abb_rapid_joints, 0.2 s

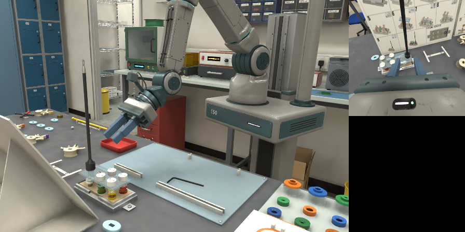R joints 3 39 9 125 3 -39 -8, 645 48 129, 82 7 -57, 9 -100 1, 36. Torso joints 544. Camera 922 724 385, -56 -79 -27, -82 57 2
MoveAbsJ [2.9,39.4,8.6,124.6,3.2,-39.0,-8.1], vmax, fine, tool0;
g_MoveTo 36.3;
Set_torso [544.0];

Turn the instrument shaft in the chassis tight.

MoveAbsJ [3.4,34.9,8.9,128.9,3.1,-38.9,-7.6], vmax, fine, tool0;
